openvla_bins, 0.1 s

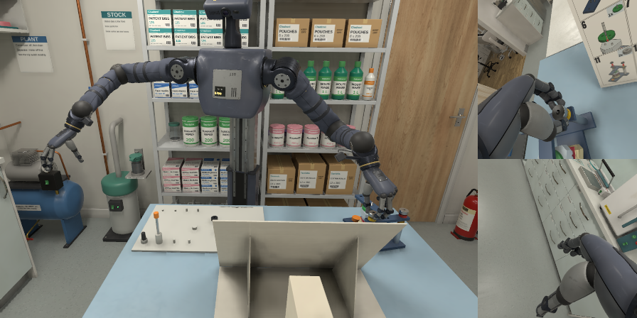R -680 19 1108, -1 93 36, -70 25 -67, 96, tips 15 -12 123, 21 106 124, 4 106 125, -13 107 122, -28 104 102. L 416 167 881, -1 93 38, -40 -35 85, 19, tips 16 -30 124, 24 -63 125, 6 -65 125, -10 -40 59, -21 -40 53. Base. Camera 615, 1 -93 -37

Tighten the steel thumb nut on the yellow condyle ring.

128 128 128 128 128 128 255 128 128 128 128 128 128 128 128 128 128 128 128 128 128 128 128 128 128 127 164 143 11 128 128 128 128 128 128 128 128 128 128 128 128 128 128 128 128 128 128
